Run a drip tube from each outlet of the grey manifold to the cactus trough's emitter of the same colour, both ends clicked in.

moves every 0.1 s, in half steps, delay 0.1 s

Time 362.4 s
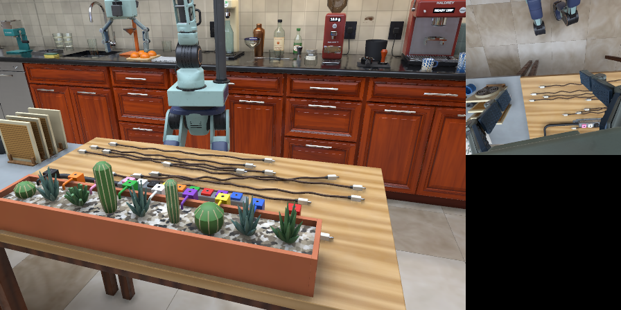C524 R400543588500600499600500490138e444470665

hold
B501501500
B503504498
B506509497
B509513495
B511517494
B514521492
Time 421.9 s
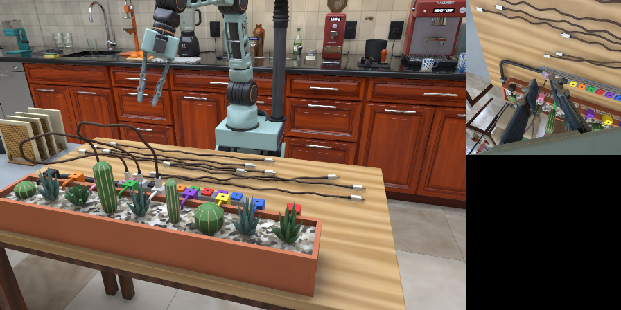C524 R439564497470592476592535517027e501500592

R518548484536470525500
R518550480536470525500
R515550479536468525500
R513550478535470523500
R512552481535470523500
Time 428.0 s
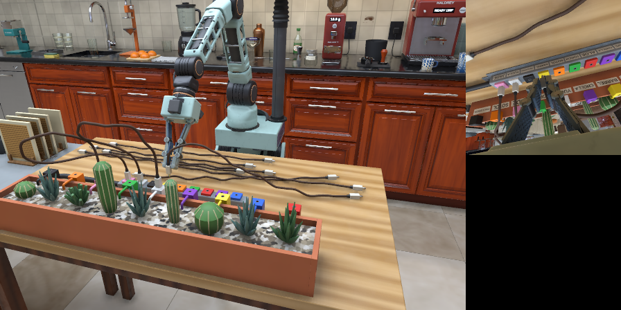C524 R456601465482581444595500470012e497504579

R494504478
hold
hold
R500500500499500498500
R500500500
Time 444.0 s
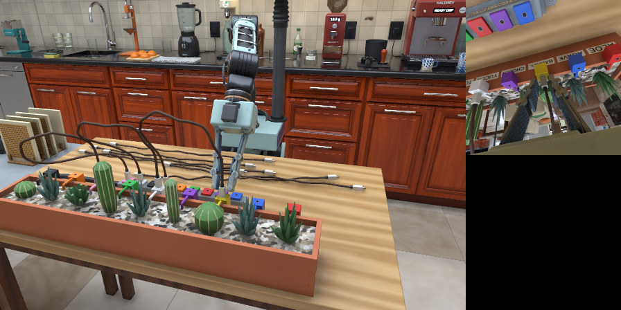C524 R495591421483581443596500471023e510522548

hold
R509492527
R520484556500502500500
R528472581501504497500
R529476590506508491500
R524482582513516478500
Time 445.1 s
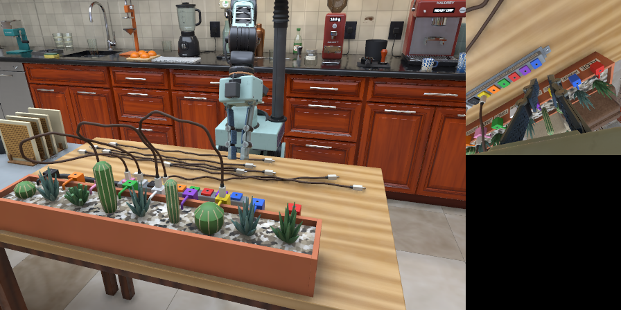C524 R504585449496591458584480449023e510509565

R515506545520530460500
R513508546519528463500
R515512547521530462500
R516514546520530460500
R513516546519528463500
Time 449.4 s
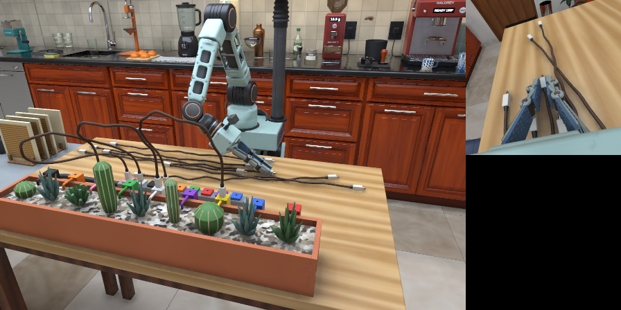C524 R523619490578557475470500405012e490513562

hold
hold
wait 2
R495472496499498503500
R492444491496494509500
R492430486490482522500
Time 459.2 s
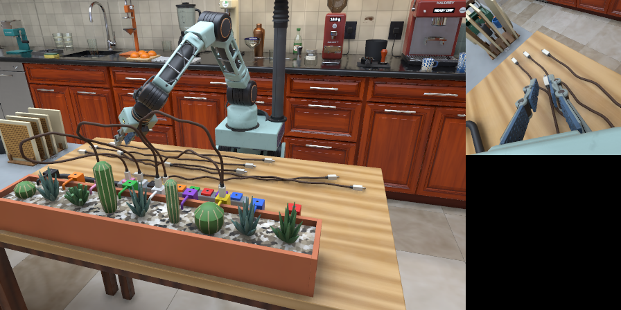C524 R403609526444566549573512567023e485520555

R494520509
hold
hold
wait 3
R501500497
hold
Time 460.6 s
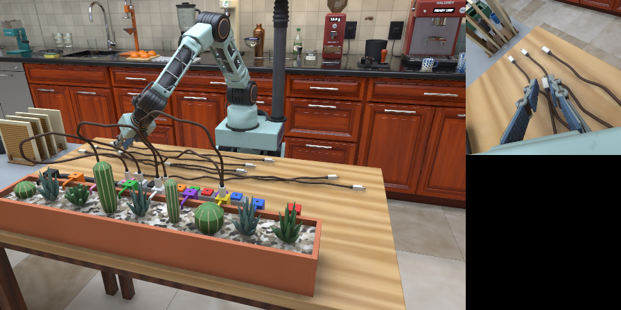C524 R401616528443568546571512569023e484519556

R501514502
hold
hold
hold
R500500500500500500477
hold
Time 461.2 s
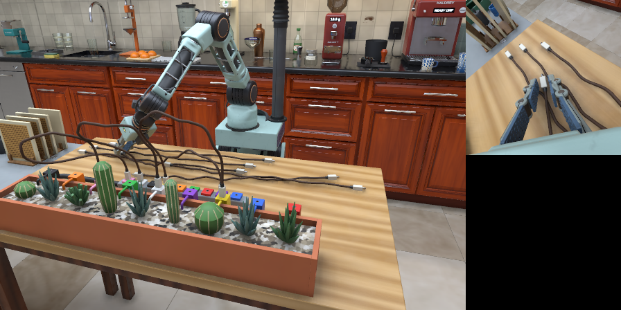C524 R401618529443569544569512571023e484519557

hold
hold
hold
hold
hold
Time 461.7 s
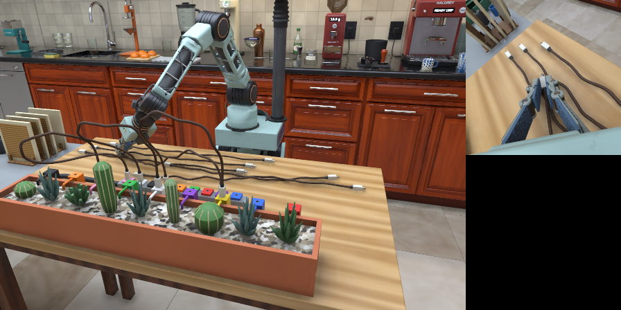C524 R401618529443569544569512571012e484519557

hold
R510476482497500499500
R523452465496502500500
R540432450488508503500
R549426442480512505500
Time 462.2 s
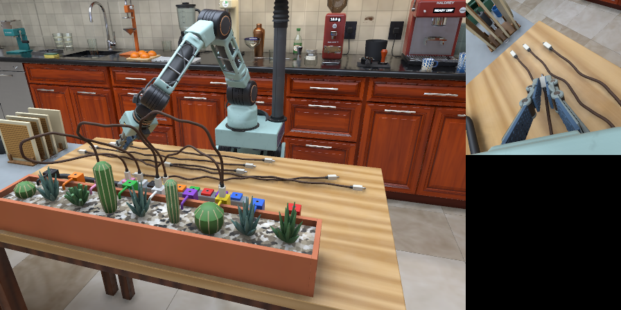C524 R405611524443570543570514570012e485518558

R561422435471516506500
R567428436464518506500
R576436436458518504500
R584444438455518504500
R590454441453516500500
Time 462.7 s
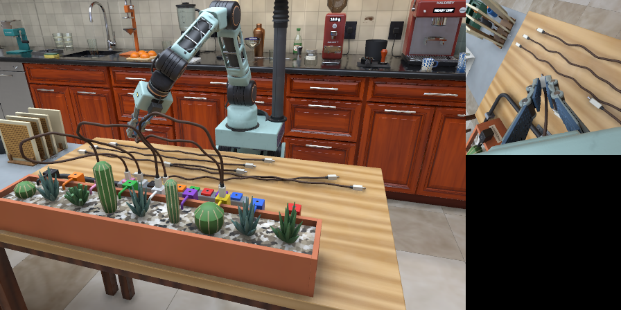C524 R423591507445579526578538550012e494511565

R591460445454514497500
R591462445454514493500
R591466445453514488500
R587468450451512485500
R582468453452512482500
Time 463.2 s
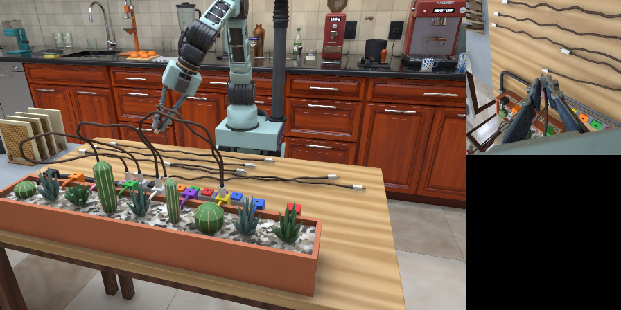C524 R451580491453588493587547515012e503503580

R578470455453512480500
R575474457454512478500
R575474457453512477500
R570476458455512476500
R565482454457514475500
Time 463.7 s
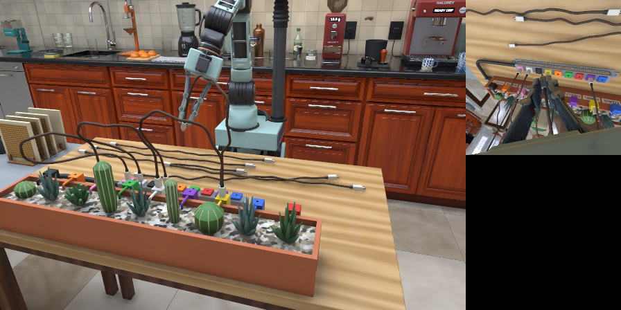C524 R472572479469586459595528487012e507500594

R559490446457516472500
R547502427461514474500
R538512407465512477500
R517528392477508486500
R495538384
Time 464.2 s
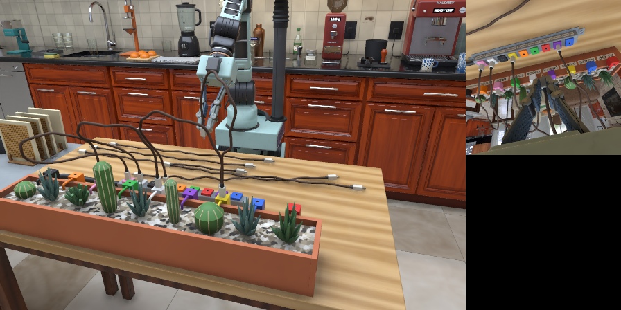C524 R483573461480575437596501471012e507500592

R478546387
R469546395
R468542412
R474536429
R481526449
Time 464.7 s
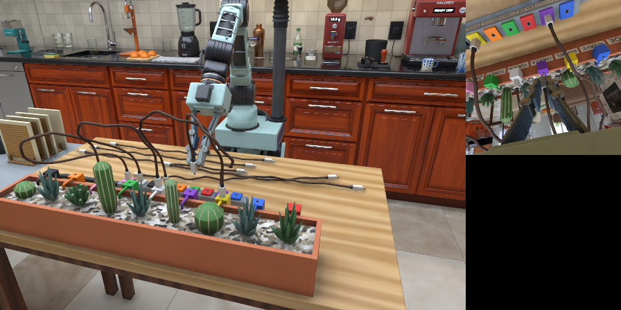C524 R477585432481575436595499470012e502512562

R486518464
R491508482
hold
R500500500
hold
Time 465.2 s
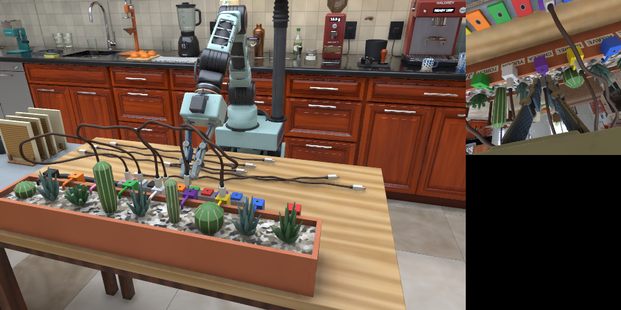C524 R476587427480574436596500471012e501515557

hold
R503506501498500501500
R504512502497500502500
R503514501
R500512500
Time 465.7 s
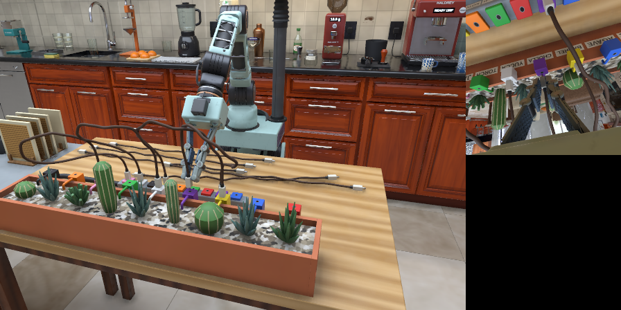C524 R476589427480573435596500471012e502515557

hold
hold
hold
R501516502503500498500
R501532502506500499500
R502546499509500499500
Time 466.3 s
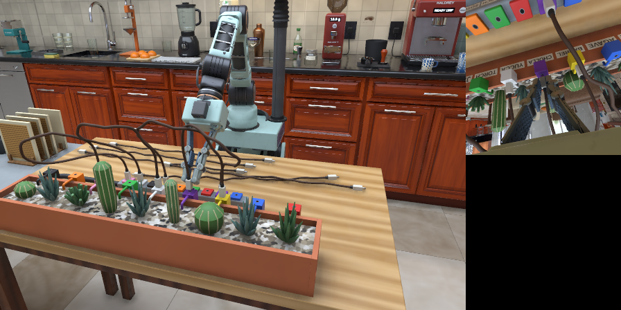C524 R476590427480573435596500471012e502515557

R500560500511500498500
R500568500514500496500
R500572500
R500568500
R500564500
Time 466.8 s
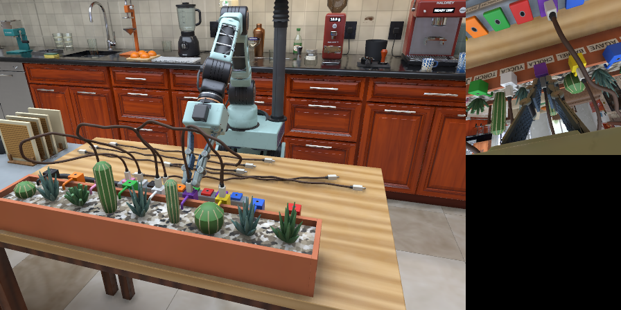C524 R476592427480573434596500471012e502516555

R500544500512500497500
R500522500506500499500
R501506502504500500500
R501496502502500499500
R501492502
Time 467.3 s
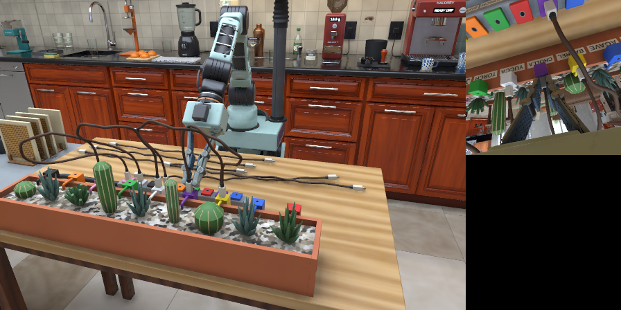C524 R476592427480573434596500471012e502515557

hold
hold
R501492502500500500511
hold
hold
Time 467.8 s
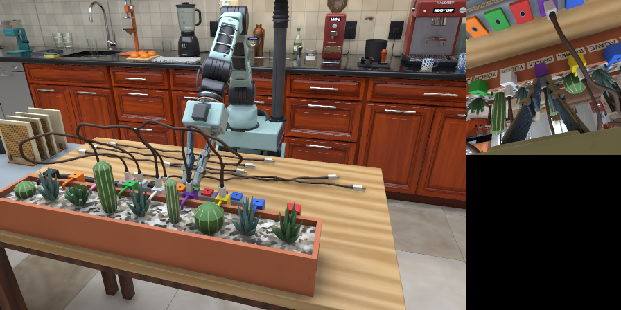C524 R476591427480573435596500471016e502515556

hold
hold
hold
R507480519
R513454541
R521430562
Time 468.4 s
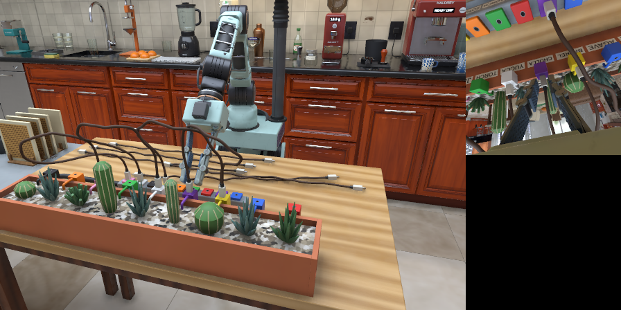C524 R477590429480573435596500471023e503514558

R523424573
R527416584
R530416592
R532424595
R531436598502502496500
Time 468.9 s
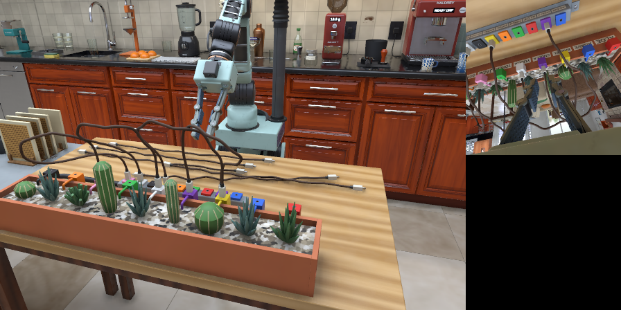C524 R484566452480573434596500471023e507501587

R530456596508510486500
R526482582514518473500
R520506560519522463500
R512518544521526457500
R510530536522528454500
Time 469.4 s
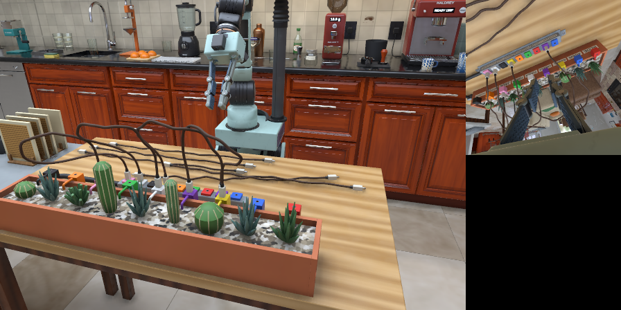C524 R490559473486580442591487460023e508499600

R510534532521526457500
R508538528521526457500
R506540525520526455500
R506542522519526458500
R505544523519526458500
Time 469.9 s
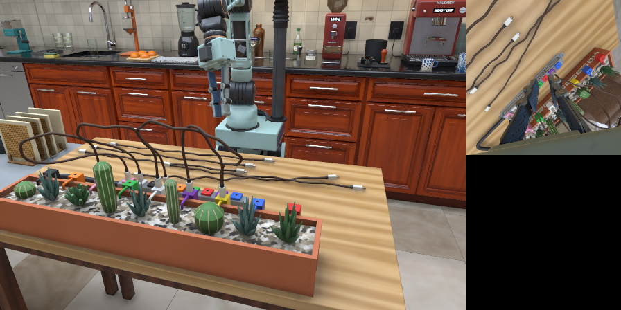C524 R492569482512591461564463433023e506500593

R505546520519526458500
R502546520519526458500
R504546519519526458500
R504546519517526459500
R502550520519526458500
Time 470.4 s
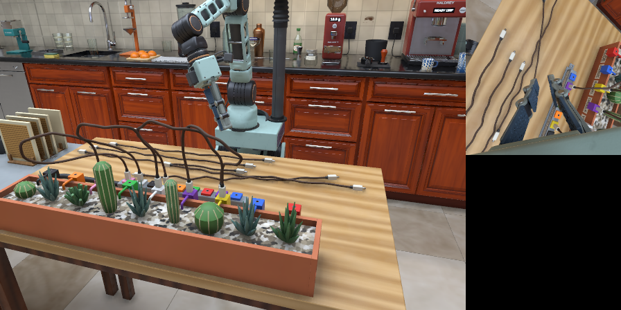C524 R494582487540587472528459413023e501502585

R504550519519526458500
R506550517519526458500
R508548516519526458500
R508552516519526458500
R508554514517526459500
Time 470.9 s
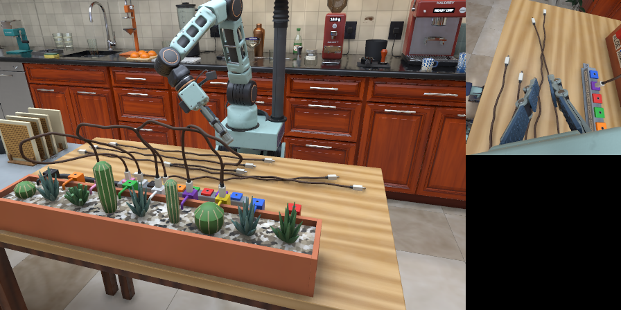C524 R495595492565571473491472404023e493507575

R513558513516522465500
R517562509513518471500
R518554503507510484500
R514538501
R509520499
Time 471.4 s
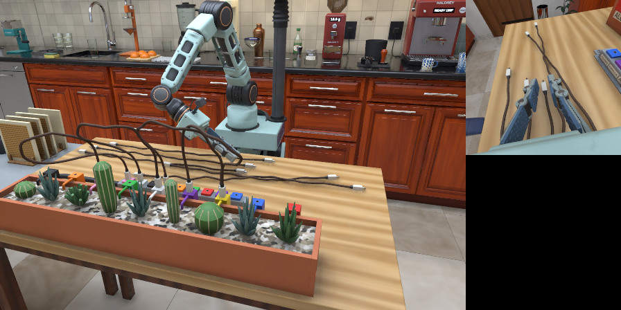C524 R498610494577556469471488405023e486512567

hold
hold
hold
hold
R505514497
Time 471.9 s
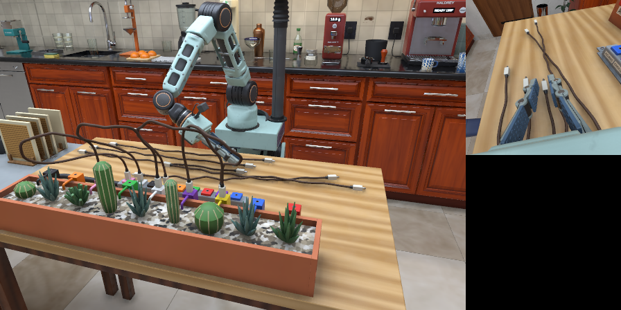C524 R499612494576557469471488405023e486512566

R512528493
R510530494
R503524498
R500514500
hold
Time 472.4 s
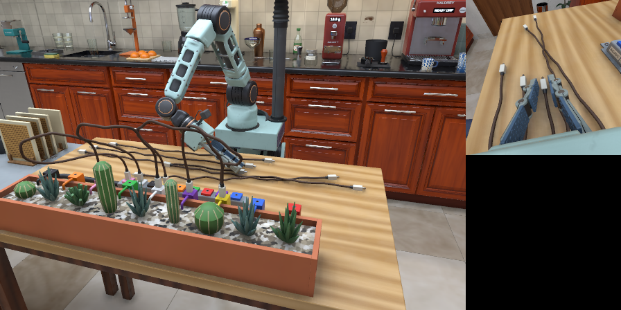C524 R501618493577557469471488405023e485515563

hold
R500502500501500502477
hold
hold
hold
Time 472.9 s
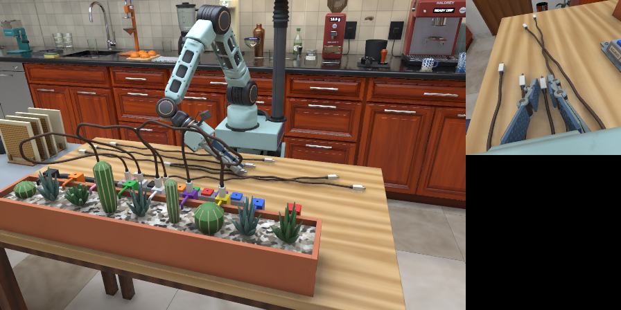C524 R501618493576557469471487405015e485514563

R499504503
hold
hold
hold
R495474499499498503500
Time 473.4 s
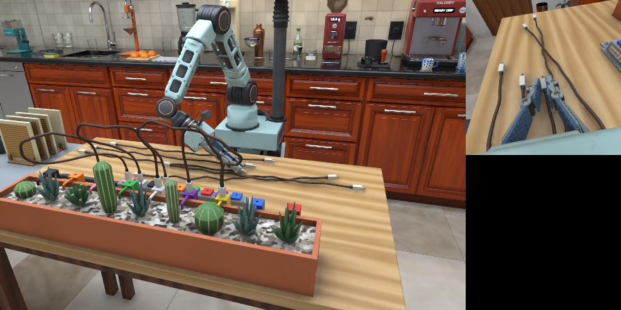C524 R501618493576557469471487405012e485514563

R491446496495496508500
R490430495485488521500
R489436497476480531500
R486442499472478538500
R484450500471480541500
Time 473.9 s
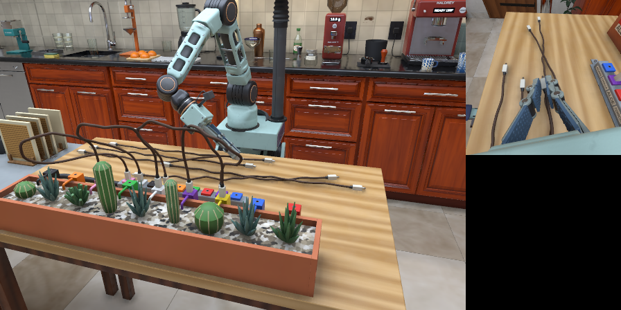C524 R499604492569566469485471406012e491508572

R482452501471480541500
R478454502474480542500
R476458503476480542500
R473460505476480542500
R470464504477480544500
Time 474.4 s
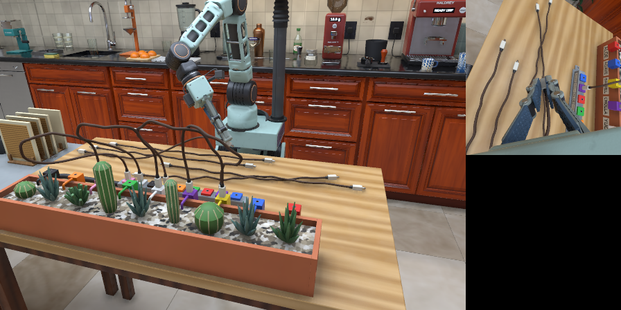C524 R493591493547579461519448417012e500501589

R467470499478480546500
R465478488481480546500
R463486478483480545500
R468498466484480547500
R474510457487480548500
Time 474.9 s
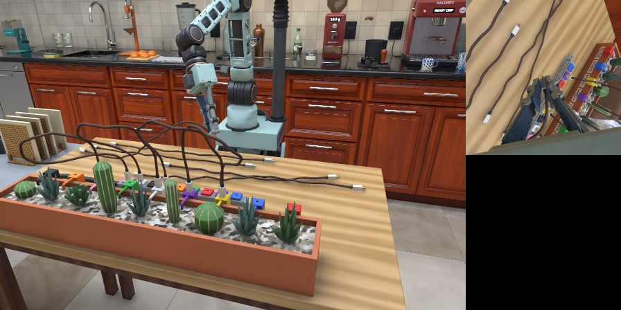C524 R484585490520585452556449434012e505499600

R480518451489478548500
R484522447494476548500
R486526445496474547500
R489530443497472546500
R488534442500472542500
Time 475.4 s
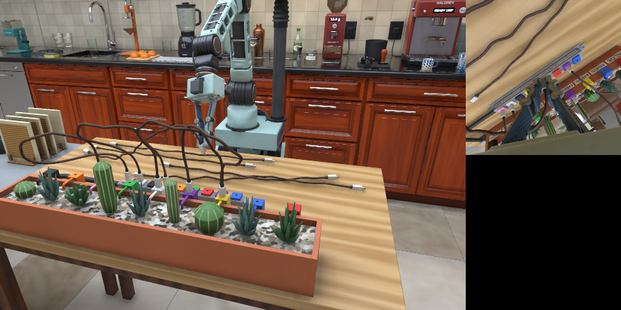C524 R479590476494584446586477454012e505500594

R488536437500472539500
R485538437500480528500
R483538438499490514500
R482532448
R486522462
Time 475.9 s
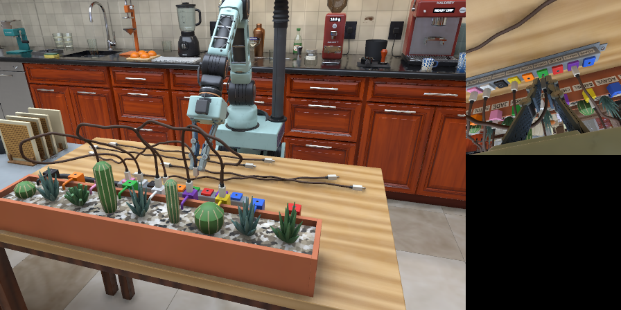C524 R476600459483581444596500471012e504504577

R493510481
hold
hold
hold
hold
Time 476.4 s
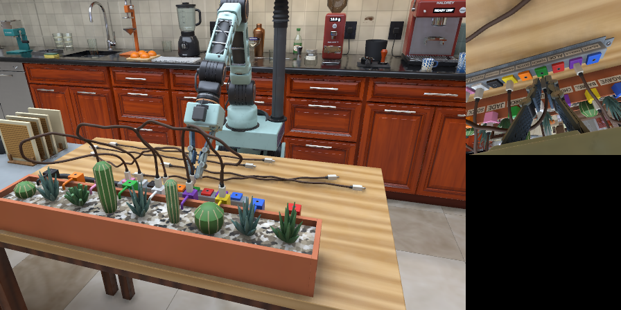C524 R474602455483581444596500471012e503506572

hold
hold
hold
R500504500
R498508501502500499500
R498512501
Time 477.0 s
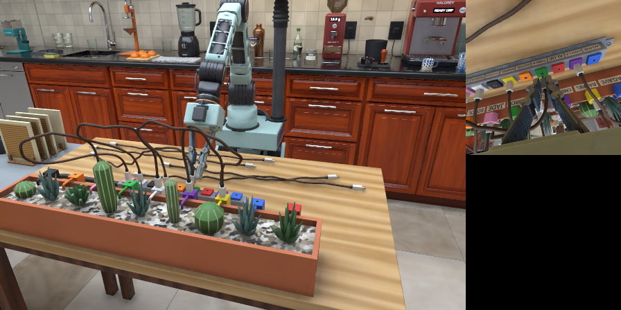C524 R474603455483581444596500471012e502507571

R500512500
hold
hold
R500514500503500501500
R500526500504500500500
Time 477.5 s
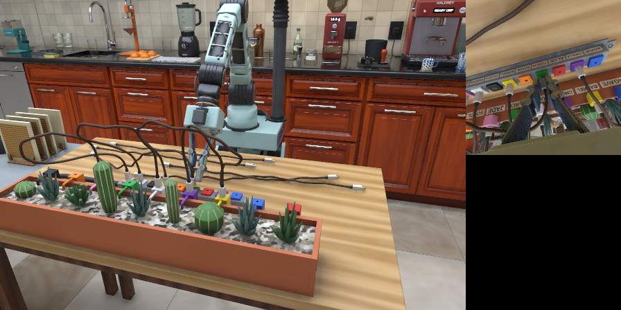C524 R474604455483581444596500471012e502507571

R500538500506500499500
R499550503508500498500
R499554503511500498500
R499552503512500497500
hold
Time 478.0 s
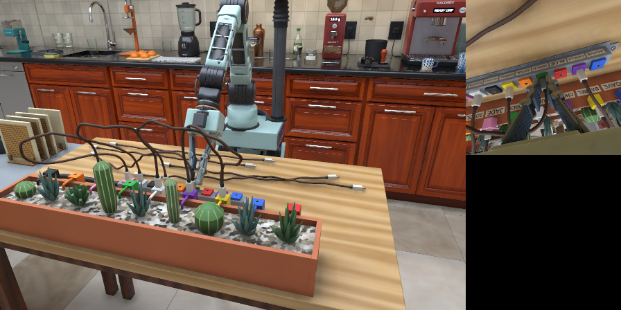C524 R474607455483581444596500471012e502508569

R501550502
R501534502508500498500
R500518500506500499500
R500504500503500498500
R500496500502500499500
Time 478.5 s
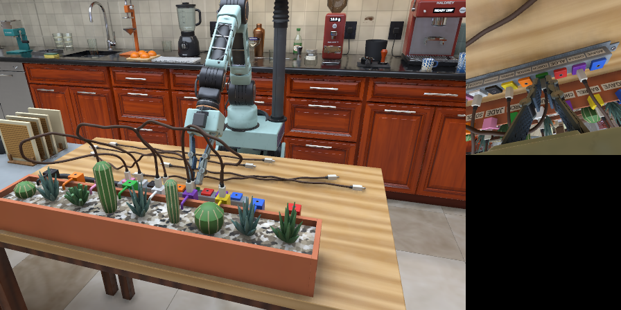C524 R474606455483581444596500471012e502508570

R500494500
hold
R500494500
hold
R500494500498500501511
hold
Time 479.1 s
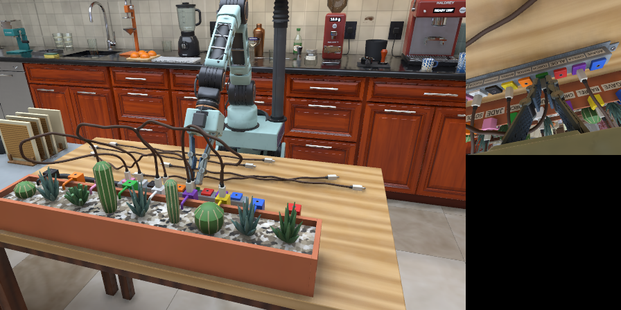C524 R474606455483582445596500471012e502507569

hold
hold
hold
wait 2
R504486526
R507472554
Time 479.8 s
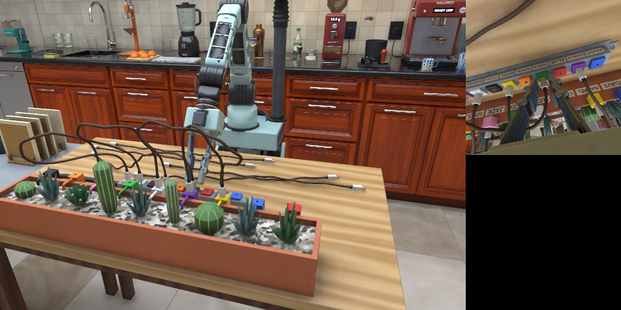C524 R474605455483581444596500471023e503506572

R488464577505498501500
R462470588513494502500
R436476583526486505500
R425486569540478508500
R416496558547476512500
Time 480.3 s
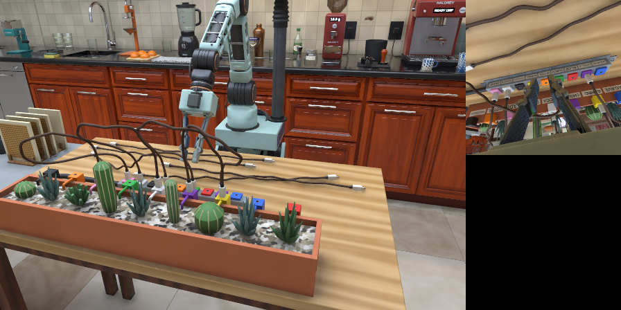C524 R465597476484587454597507479023e501502584

R413502553547476512500
R412502548547476512500
R411504547547476512500
R414504547547476512500
R416504546545476513500
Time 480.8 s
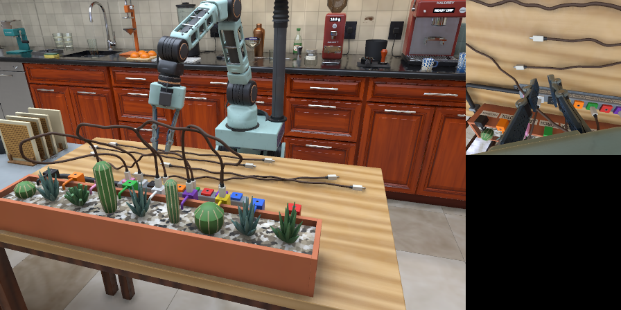C524 R442597489480597490597521508023e492508571

R412504548545476513500
R415504549545476513500
R415504549547476512500
R416506546545476513500
R415508549545476513500
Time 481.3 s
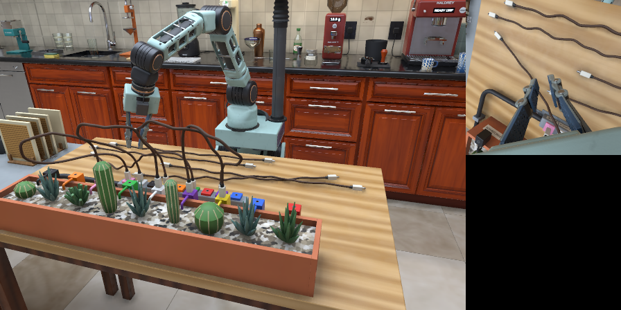C524 R421598501469593521591522536023e485516560

R417506548545476513500
R418508550545476513500
R416512551545476513500
R418518550543476514500
R421526550539476511500
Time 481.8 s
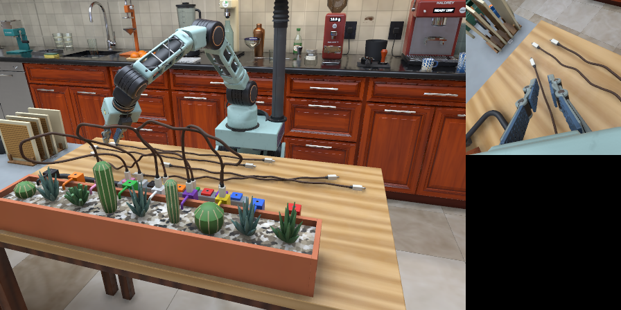C524 R398601514451573548577510563023e479526550

R434536545528484509500
R447544536515492505500
R466542525507496503500
R482534516
R494518506
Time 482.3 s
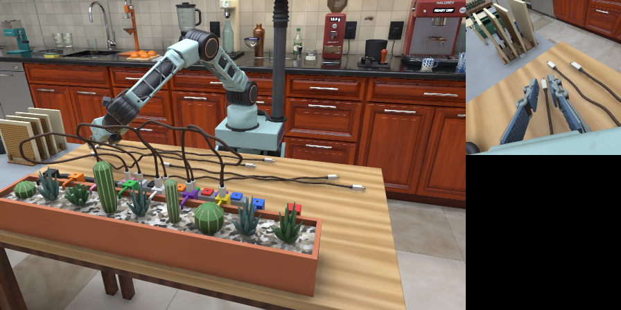C524 R380611525440557556568499573023e474534546

R498506501
hold
hold
R491514505
R485528509499498498500
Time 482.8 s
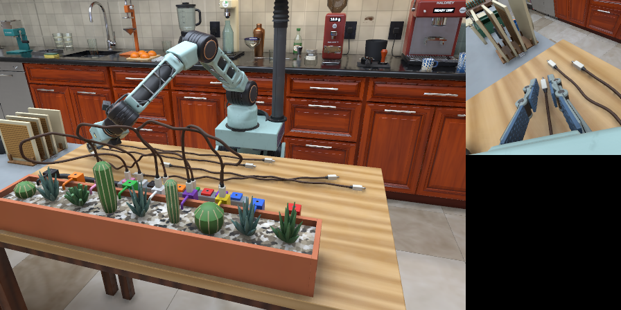C524 R380613525440557556568500573023e474534546

R486532508
R495526503498498501500
R500514500
hold
hold
